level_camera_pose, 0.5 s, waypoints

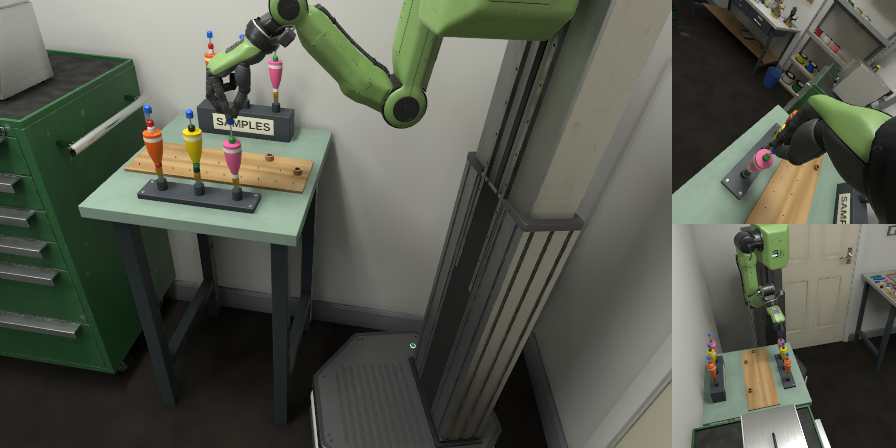R -180 342 816, -3 100 0, -99 -3 -12, 0, tips 15 42 124, 24 49 125, 6 54 124, -10 42 59. Base. Camera 548, 4 59 81, 100 -7 0
R455586454497600500401497488000t500500500i500500500m500500500r500500500 B500500500

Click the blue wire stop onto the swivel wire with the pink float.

R455585455501600500401501489018t501487501i499513500m500510501r500499507
